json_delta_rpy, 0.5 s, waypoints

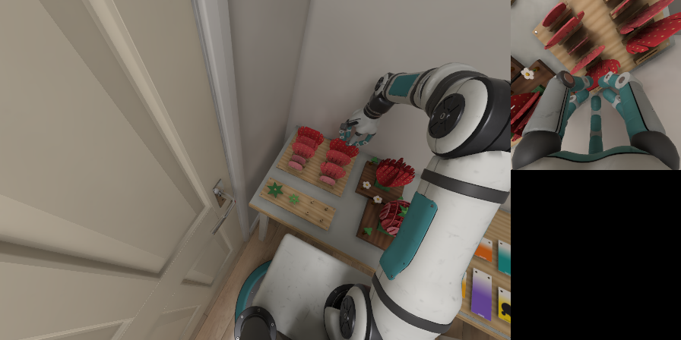R 639 148 159, 0 10 -100, 100 -1 -1, 25, tips 0 -20 146, 19 -6 146, 12 16 147, -12 16 146, -19 -6 147. Base. Camera 1 220 831, 44 24 -87, 48 -88 0

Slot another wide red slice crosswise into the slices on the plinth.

{"arm": {"position": {"x": 0.5, "y": -3.3, "z": -24.8}, "rotation": {"roll": 2.3, "pitch": -0.2, "yaw": 0.0}, "thumb": {"thumb_x": 0.0, "thumb_y": -0.1, "thumb_z": 0.0}, "index": {"index_x": 0.1, "index_y": 0.2, "index_z": 0.0}, "middle": {"middle_x": 0.3, "middle_y": 0.2, "middle_z": 0.1}, "ring": {"ring_x": -0.1, "ring_y": 0.3, "ring_z": 0.2}, "little": {"little_x": -0.3, "little_y": -0.1, "little_z": 0.2}}}
